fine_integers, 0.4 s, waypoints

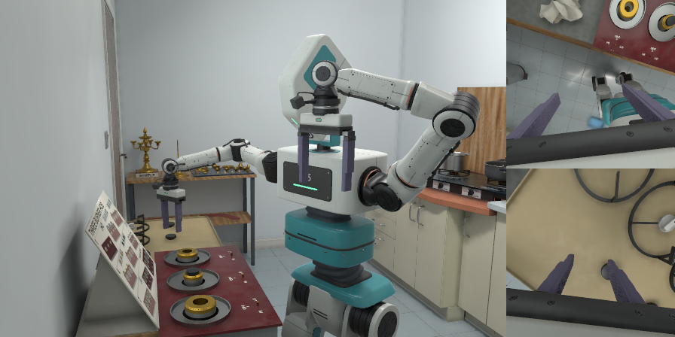R 247 -669 76, 0 1 -100, 21 -98 -1, 68. L 286 200 415, 0 1 -100, 0 -100 -1, 128. Base. Camera 1086 923 638, -61 -77 -18, -78 62 -1
24666,-66926,7597,-31152,-3347,-16,6774,28605,20023,41520,-31356,-19,-55,12800,0,0,0

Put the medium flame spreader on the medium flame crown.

22133,-73291,5522,-31251,-3358,10,6774,28624,20003,41535,-31346,-19,-49,12800,0,0,2
